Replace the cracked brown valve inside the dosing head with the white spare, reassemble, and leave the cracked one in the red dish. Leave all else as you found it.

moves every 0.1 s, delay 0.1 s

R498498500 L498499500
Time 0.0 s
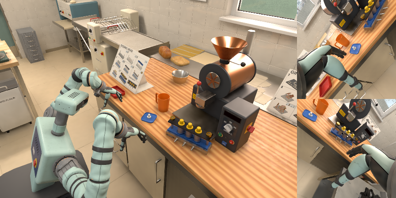C535 R484659397500600500586500551081t513490603i518589604m503590605e451674344 L451666482500600500414500449080t513510603i518411604m503410605e393647530

R498497499 L498497500
R497493499e498495498 L497492500e495491498
R496488499500500499500e495488496 L497487499500500499500e489482496
R495483498e493483495 L495483499e489479496
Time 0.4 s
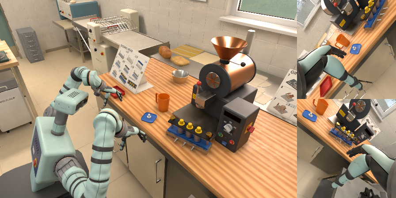C535 R484657397500600500586500551081t513490603i518589604m503590605e451673343 L451664482500600500414500449080t513510603i518411604m503410605e391645529

R496481498e491479494 L496482499e491478496
R497478499e489474493 L498478500e490474494
R498475499e487470493 L498475500500500499500e490473494
R498473500501500499500e485467494 L498473501e491473493
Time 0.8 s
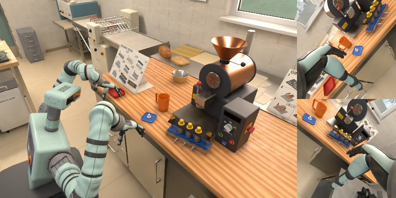C535 R483648396500600500586500551081t513490603i518589604m503590605e446662341 L450655481501600500414501449080t513510603i518411604m503410605e385633527

R498476500e487470494 L498476501e493475494
R498478500e488471495 L499478501500500500500e495477495
R499479500e488471495 L499479501e495478495
R499480500e489472496 L499481500e496479496
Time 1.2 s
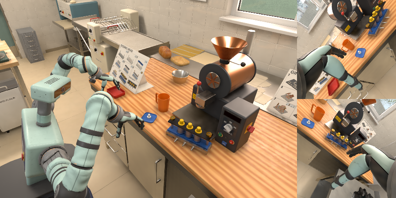C535 R483638396501600501586499551081t513490603i518589604m503590605e440648338 L450645481501600501414501449080t513510603i518411604m503410605e381621524

R498479500e489472496 L498480500e496479496
R498478500e488470497 L498478501e496479495
R498479501e489471497 L498479501e496480495
R499480501e490472498 L499480500e497480496
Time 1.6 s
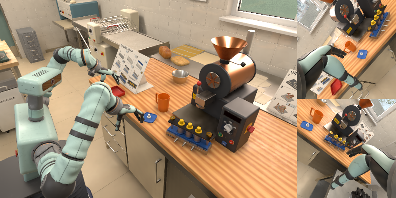C535 R483629396501600501586499551081t513490603i518589604m503590605e434635337 L450636481501600501414501449080t513510603i518411604m503410605e378611522

R499481500e490472497 L499481501e497480496
R499479500e489470498 L499479501e496480496
R498479500e489470499 L499479501e497480495
R498480500e490471499 L498480501e497481496
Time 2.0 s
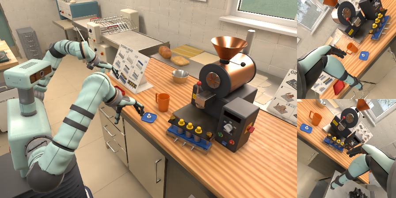C535 R483620396501600501586499551081t513490603i518589604m503590605e429622336 L450627481501600501414501449080t513510603i518411604m503410605e376601520

R499478501e490470501 L498480500e498481495
R499479501e490470501 L499480500e498481495
R499481500500500500500e492472500 L499481501e498481496
R499480500e492471501 L499479501e498480496
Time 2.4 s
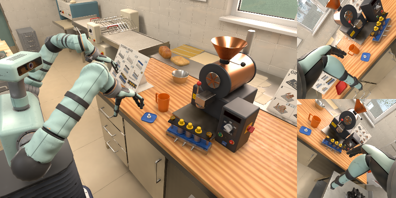C535 R483612396501600500586499551081t513490603i518589604m503590605e424609336 L450619481501600501414501449080t513510603i518411604m503410605e374592517

R499478501e491470502 L499479501e498480495
R498478501e492471503 L499479501e498481495
R498479501e493473502 L499480501e499482496
R499480501e493473502 L499480501500500500500e499482496
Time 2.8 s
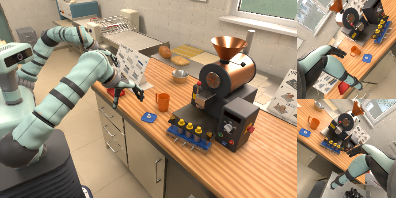C535 R483603396500600500586499551081t513490603i518589604m503590605e420596336 L450610482501600500414501449080t513510603i518411604m503410605e372583516

R499479501e493472503 L499479501e499481496
R499479501e494472503 L499479501e498481496
R499479500500500500500e494473503 L498479501e498481496
R499480500e494474504 L498481501e499482497
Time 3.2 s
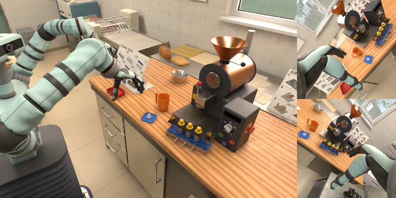C535 R484594397500600500586500551081t513490603i518589604m503590605e417583337 L451601482500600501414501449080t513510603i518411604m503410605e371575514

R499480501e495474504 L499481501e500483497
R499481501e495475503 L499482501e500483497
R499484501e495476502 L499484501e500483498
R499488501500500500500e496479501 L499488501500500500500e500486499
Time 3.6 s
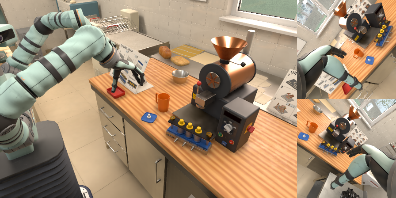C535 R484587397500600500586500551081t513490603i518589604m503590605e414571339 L451594482500600500414501449080t513510603i518411604m503410605e370566513

R498491501e497485502 L499492501e501491500
Re497493503 L499496501499500500500
R499498501
L498498501500500500500
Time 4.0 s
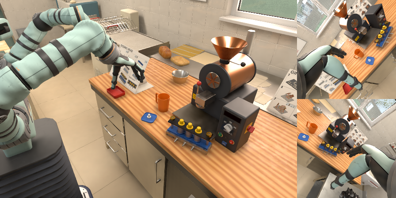C535 R484584397500600500586500551081t513490603i518589604m503590605e412565340 L451592482500600500414500449080t513510603i518411604m503410605e371562513

hold
hold
hold
R497497500 B502497501
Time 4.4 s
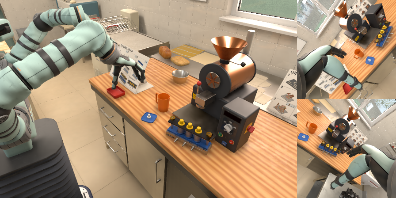C535 R485584397500600500586500551081t513490603i518589604m503590605e412565340 L451592482500600500414500449080t513510603i518411604m503410605e370562513

B506491504
B511483507
L504499498 B516475510
B521468513
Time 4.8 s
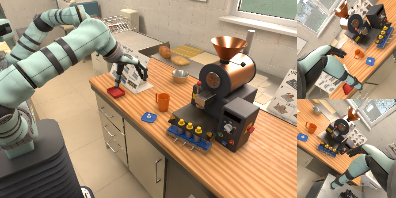C535 R489583397501600500585500553081t513490603i518589604m503590605e417565339 L454591482501600500415500447080t513510603i518411604m503410605e374563511

B525462516
B529456518
B532451520
B534448521
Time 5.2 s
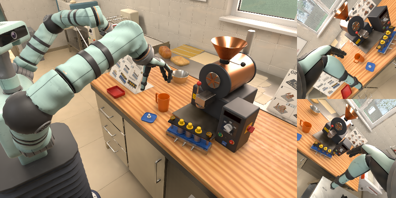C535 R511584395500600500582500557081t513490603i518589604m503590605e439565334 L472591477500600500418500443080t513510603i518411604m503410605e388563503

B536446522
B537445523
B537444523
B537444523
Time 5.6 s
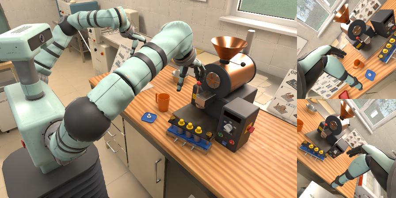C535 R540584394500600500578500562081t513490603i518589604m503590605e472565328 L495591474500600500422500438080t513510603i518411604m503410605e409563494

B536446523
B534449521
B531453519
B528458517
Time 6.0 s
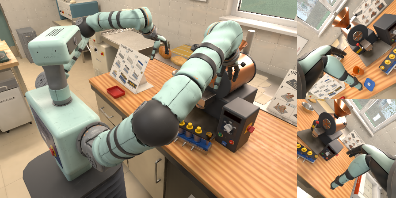C535 R568585395500600500574500568081t513490603i518589604m503590605e504565325 L518592472500600500426500432080t513510603i518411604m503410605e430562486

B524463515
B520469513
B515477510
B510485506
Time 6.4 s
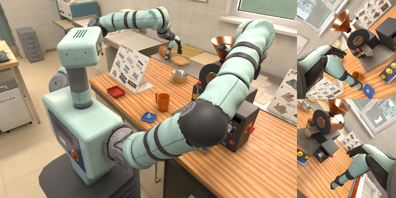C535 R586584397500600500571500571081t513490603i518589604m503590605e527565324 L533591472500600500429500429080t513510603i518411604m503410605e444562482

B505492503
hold
hold
hold
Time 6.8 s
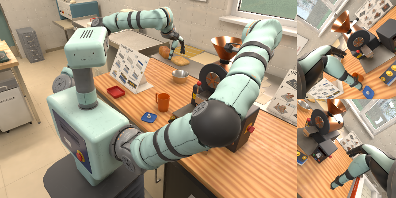C535 R588584398500600500570500571081t513490603i518589604m503590605e533565324 L535591472500600500430500429080t513510603i518411604m503410605e448562481

hold
hold
hold
Li499500500m500507500
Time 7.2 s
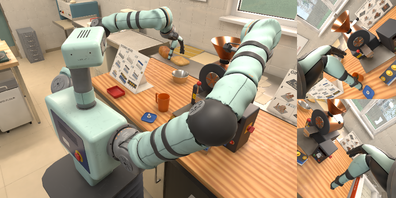C535 R589584398500600500570500571081t513490603i518589604m503590605e533565324 L535591472500600500430500429080t513510603i518411604m503410605e449562480

Li497500500m500525495
Li496500500m501545478
Li496500500m502544461
Li498500500m500526464
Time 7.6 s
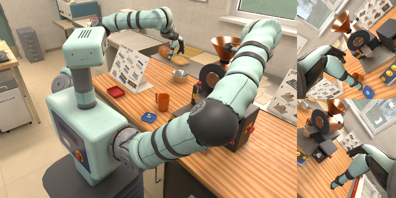C535 R588584398500600500570500571081t513490603i518589604m503590605e533565324 L535591472500600500430500429069t513510603i515411604m505447593e449562480

Lm500508482
Lm501502492
R498498500
hold
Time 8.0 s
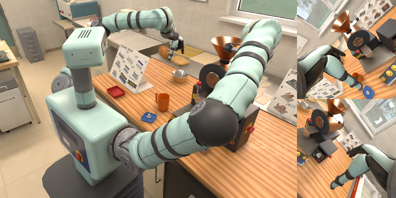C535 R589584398500600500570500571081t513490603i518589604m503590605e533565324 L535591472500600500430500429061t513511603i513411604m505463565e449562480

Ri499500500m500493500
Ri497500500m500474495
Ri496500500m501455478
Ri496500500m502456461
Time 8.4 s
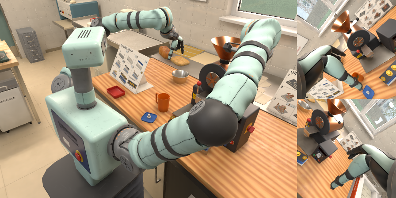C535 R588584398500600500570500571078t513490603i516589604m504572603e533565324 L535591472500600500430500429060t513511603i513411604m505464563e449562480

Rm501474463
Rm500492482
Rm501498493
Rm500499497
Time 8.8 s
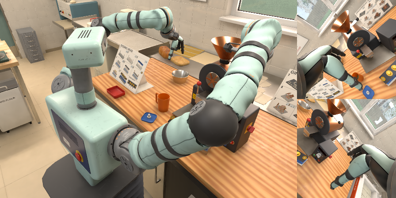C535 R588584398500600500570500571060t513490603i513588604m505537566e533565324 L535591472500600500430500429060t513511603i513411604m505464563e449562480

hold
R498498500501499500500m500500498
R499499501504497500500
R500499503507495499500e502505493
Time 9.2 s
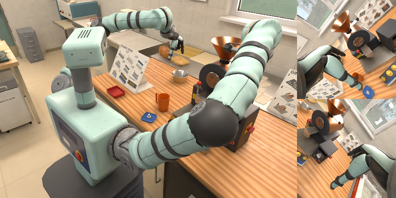C535 R588584398500600502569499572060t513489603i513588604m505536562e533565324 L535591472500600500430500429060t513511603i513411604m505464563e449562480

R500499506511493499500e502506491
R500498508515492499500e505511488
R500497510519490498500e508516485
R500494514524490498500e510520484
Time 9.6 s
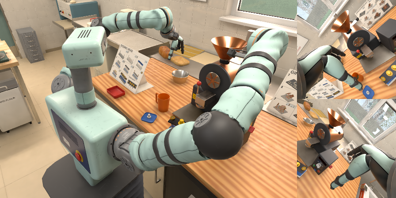C535 R589584401500598521560483578060t513489603i513588604m505536562e534569319 L535591472500600500430500429060t513511603i513411604m505464563e449562480

R500492517528490499500e512523484
R500489519531491500500e515527485
R501486520534494501500e518531488
R502484521537498503500e520535491
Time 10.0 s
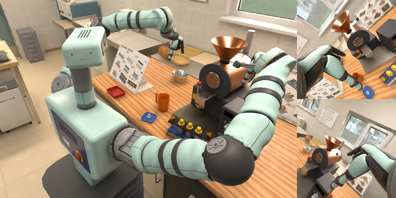C535 R590580410496580560549449571060t513489603i513587604m505536562e539578312 L535591471500600500430500429060t513511603i513411604m505464563e449562480

R504484522537502505500e523537496
R507488523535505509500e526537503
R508495525531508513500
R508506529525511517500e528535518
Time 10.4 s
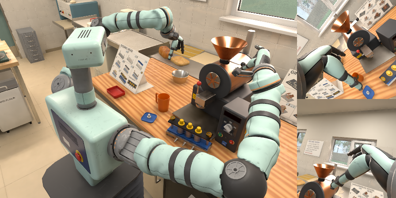C535 R594573421495538593558426533060t513489603i513587604m505536562e548593311 L535591471500600500430500429060t513511603i513411604m505464563e449562480

R503517536518512520500
R497532542507513523500
R490542541498513523500
R488553531488514523500
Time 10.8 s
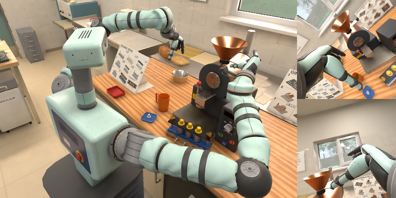C535 R596583437505518598583444506060t513489603i513587604m505536562e560605321 L535591472500600500430500429060t513511603i513411604m505464563e449563480

R491562514480516523500
R494567496474518522500
R494568482469517520500
R490565473466514518500
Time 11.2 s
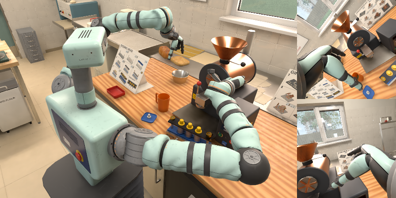C535 R593613441517550585597476495060t513489603i513587604m505536562e566608331 L535591472500600500430500429060t513511603i513411604m505464563e449562480

R484558468465511515500e503501509
R480548467465507512500e503500509
R479539467466503510500e503500507
R480529468469501508500e502499508
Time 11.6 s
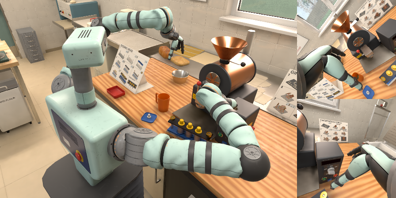C535 R586639426511588547599493489060t513489603i513587604m505536562e567608334 L535591472500600500430500429060t513511603i513411604m505464563e449562480

R482521471473499506500e502500506
R485515475477498505500
R488508480482497504500
R490506486487497502500
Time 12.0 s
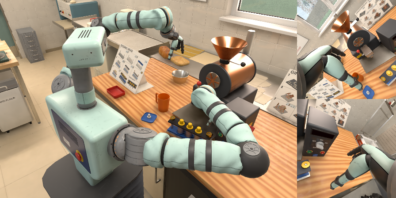C535 R579649413502599511600499493060t513489603i513587604m505536562e567608336 L535591472500600500430500429060t513511603i513411604m505464563e449562480

R494502491492499501500
R497500496496500501500
R498499499
hold
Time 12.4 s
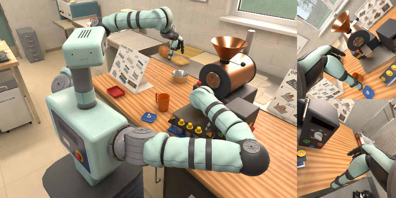C535 R577651409500600500600500496060t513489603i513587604m505536562e567606336 L535591472500600500430500429060t513511603i513411604m505464563e449562480

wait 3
R497497500
R497496500
hold
hold
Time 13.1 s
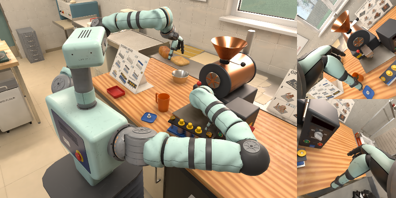C535 R576650409500600500600500496060t513489603i513587604m505536562e567606336 L535591472500600500430500429060t513511603i513411604m505464563e449562480

R499503505t500501501i500498501 L498505500500504500500t500499500i499501500
R500509512t500507501i500493501e506514513 L498514500500508500500t500493501i499507501
R501517522t500511501i500488501e509519524 L498527501500514500500t500488501i500511501
R501525531499500500500t500512501i500488500 L499539501500521500500t500485501i500514501
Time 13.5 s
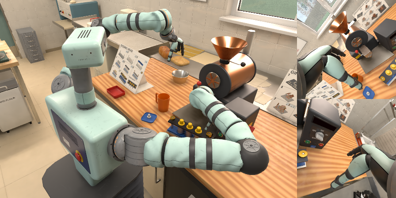C535 R577652411500600500600500496057t513491604i513585605m505536562e568609339 L535594471500600500426500433057t513508604i513414604m505464563e448564483

R502529537i500489500 L499546502500525500500t500487500i500513500
R502530538t500506499i500489500 L499548501499526500500t500488500i500513500
R502530536t500504498i500490500 L499550499499526500500t500497500i500502500
R501527532t500508499i500496499 L499550499500527500500t501485499i501513499m500500498
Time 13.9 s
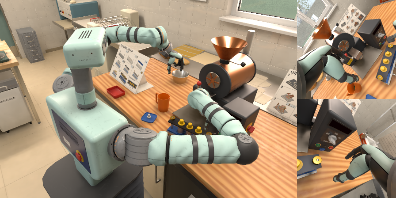C535 R578666426499600499600501495037t513504605i513570606m505536562e571619355 L535615472500600500407500463032t513492604i513431605m505464563e447579496

R500520522t500510500i500497500 L499549499500527500500t500499500i500502500m500500499
R500512513t500505500i500493499 L499549499499527500500t500497500i500504500
R499504506t501519497i502477494m500500498 L499550499499527500500t500491499i500510499
Rt500502500i500501500m500500501 L500550499499527500500t502474493i503526492m500500498
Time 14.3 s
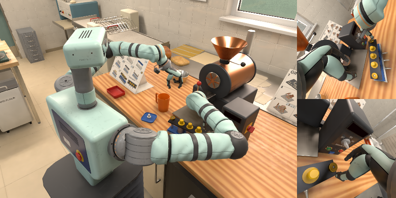C535 R580675437500600499600500495025t513512605i513563605m505536562e571627365 L535637472500600500400500504023t513486604i513437605m505464562e446599506

Rt499500500m500500501 L500550500500527500500t500497500i500502500m500500501
R499499500t499495501 L500550500500526499500t499508501i499489502
L499547500500525499500
Ri500501500 L499542500500523500500
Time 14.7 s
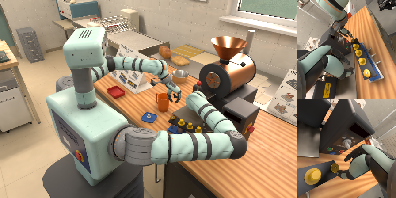C535 R580676438500600499600500496020t513516604i513562605m505536563e571627366 L536660472500600500410500544009t513476603i514445604m505464562e447620508

L499531499500517500500
L499518499501510499500
L499507499501505499500
hold
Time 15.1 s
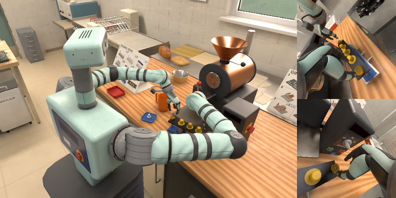C535 R580676438500600499600500496022t513516604i513563605m505536563e571627366 L536675472500600500425500566021t512484604i513437606m505464563e449632505

hold
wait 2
L498498500
L498497500
L498497500
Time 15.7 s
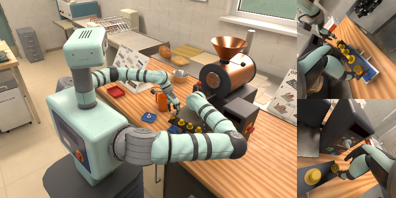C535 R580676438500600499600500496022t513516604i513563605m505536563e571627366 L536675472500600500426500567021t512484604i513437606m505464563e449633505

hold
hold
R499502500e499507500 L498503500
R499507500 L498508500
R498513500500499500500 L498513499500499500500
